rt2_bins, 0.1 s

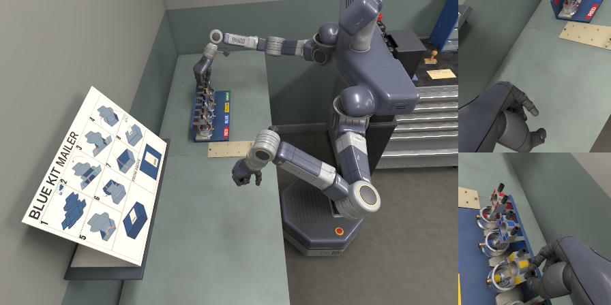R 648 -298 159, 3 3 -100, 70 71 5, 0, tips 10 36 125, 18 58 126, 6 44 74, -10 41 66, -22 40 59. L 419 372 241, -24 11 -96, -88 40 26, 12, tips 15 -27 124, 15 -65 125, 7 -43 74, -10 -40 66, -22 -39 60. Base. Camera 408 928 1074, 9 -64 -77, -100 -3 -9

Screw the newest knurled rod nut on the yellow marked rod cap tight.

0 128 128 128 128 128 128 254 128 128 128 128 128 128 128 128 128 128 128 128 128 128 128 128 128 128 128 128 128 224 128 128 128 128 128 128 128 128 128 128 128 128 128 128 128 128 128 128
